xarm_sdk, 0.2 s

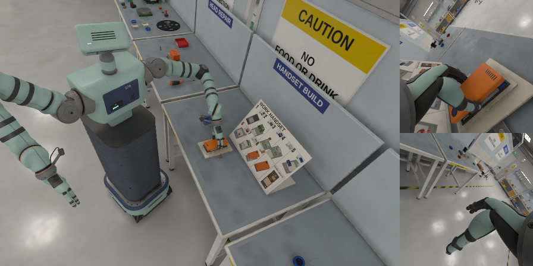R 308 -412 209, 0 0 -100, 100 0 0, 81, tips 13 -10 103, 18 89 104, 3 90 105. L 474 308 47, 0 0 -100, -91 42 0, 54, tips 13 -6 105, 17 -72 106, 3 -72 105. Base. Camera 885 -397 1041, -40 52 -75, 73 67 8
right.set_servo_cartesian([308.0, -411.8, 208.8, -179.9, -0.1, 90.1])
right.set_gripper_position(850)
right.move_thumb(12.6, -10.3, 103.3)
right.move_index(17.8, 89.0, 104.3)
right.move_middle(3.4, 89.6, 105.3)
left.set_servo_cartesian([474.3, 308.1, 46.8, 179.9, -0.1, -114.8])
left.set_gripper_position(570)
left.move_thumb(13.0, -5.7, 104.6)
left.move_index(17.4, -72.3, 105.5)
left.move_middle(3.5, -72.4, 105.0)
base.move(0.0, 0.0, 0.0)

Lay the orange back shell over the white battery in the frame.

right.set_servo_cartesian([307.9, -411.9, 208.8, -179.8, -0.2, 90.1])
left.set_servo_cartesian([472.4, 308.7, 39.3, 179.9, -0.8, -115.3])
left.set_gripper_position(415)
left.move_thumb(12.7, -14.5, 104.5)
left.move_index(18.0, -67.5, 105.5)
left.move_middle(3.6, -68.8, 104.5)
